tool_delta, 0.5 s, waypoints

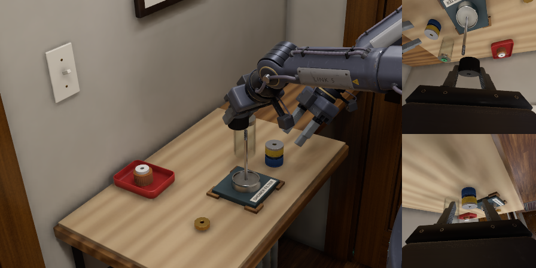R 205 682 1168, -61 76 -21, 32 0 -95, 61. L 57 548 1033, -33 75 57, -87 0 -50, 45. Camera 1627, -2 50 87, 100 5 0

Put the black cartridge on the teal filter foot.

R500500501501500501500 L504483498503500504497
